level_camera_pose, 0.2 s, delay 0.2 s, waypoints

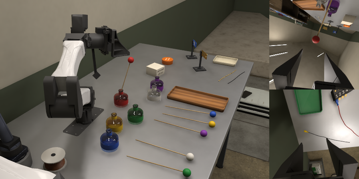R -124 494 203, -6 100 3, 41 0 91, 75. L -45 371 1014, 91 12 41, -42 10 90, 70. Camera 608, 0 47 88, 100 0 0
R469623301494600503541500591075 L489593503591512541458510590070

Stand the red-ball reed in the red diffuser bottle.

L487585503588509546453507588075
